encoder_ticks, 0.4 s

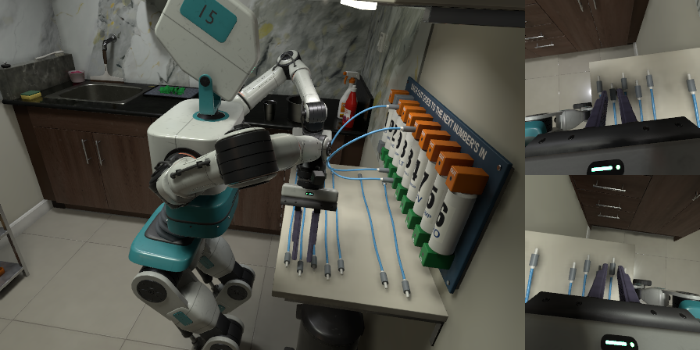R joints 133 36 -122 121 -69 95 -17, 359 -256 40, -1 -42 -91, -100 3 0, 23. L joints 130 33 -119 119 -68 96 -15, 361 232 39, -1 42 -91, 100 2 0, 23. Torso joints 267. Base. Camera 326 -859 582, -10 87 -48, 99 14 4
3561,2462,661,3423,1259,3131,1849,23,3531,2420,700,3402,1269,3138,1876,23,267,0,0,2048

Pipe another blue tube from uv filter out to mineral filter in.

3528,2460,646,3438,1223,3102,1872,23,3498,2415,683,3414,1235,3109,1898,23,267,0,0,2048
